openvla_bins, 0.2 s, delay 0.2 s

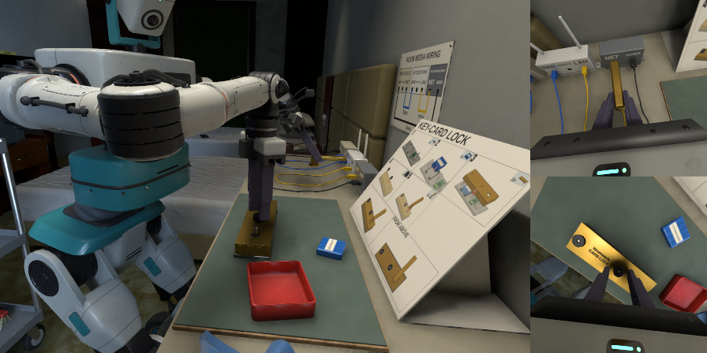R -14 73 680, -4 95 30, 43 28 -86, 42. L 176 -65 1033, 54 82 20, -9 29 -95, 21. Base. Camera 344, 4 -95 -30

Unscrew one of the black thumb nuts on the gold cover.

128 128 128 128 128 128 85 128 128 128 128 128 128 23 128 128 128
